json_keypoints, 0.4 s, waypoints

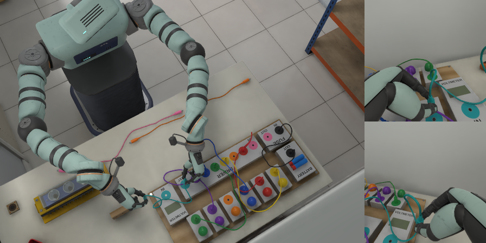R 801 -110 989, 10 62 -78, 99 -16 -1, 0, tips 11 31 104, 14 50 105, 6 38 53. L 807 44 941, 10 -60 -79, -99 -17 0, 2, tips 12 -28 104, 14 -48 106, 5 -38 53. Base. Camera 1077 -110 2180, -34 18 -92, 50 87 -1
{"right": {"points": [788.9, -183.9, 1083.1, 790.7, -108.4, 989.3, 810.6, -111.7, 989.2], "thumb": [11.0, 31.3, 104.1], "index": [13.7, 50.5, 105.2], "middle": [5.9, 37.5, 52.6]}, "left": {"points": [795.0, 115.7, 1036.4, 796.5, 41.7, 941.3, 818.1, 45.5, 941.3], "thumb": [11.8, -28.3, 103.9], "index": [13.6, -47.5, 105.5], "middle": [5.4, -38.1, 52.8]}, "base": [0.0, 0.0, 0.000]}

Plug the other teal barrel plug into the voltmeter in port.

{"right": {"points": [795.0, -182.1, 1081.2, 797.8, -106.1, 987.8, 817.5, -109.5, 987.8], "thumb": [13.0, 35.3, 103.1], "index": [13.7, 45.5, 104.2], "middle": [5.8, 37.5, 53.3]}, "left": {"points": [794.7, 115.7, 1031.5, 798.3, 41.3, 936.9, 818.0, 44.9, 936.9], "thumb": [12.8, -33.3, 102.9], "index": [14.6, -42.5, 103.5], "middle": [5.4, -37.1, 54.8]}}
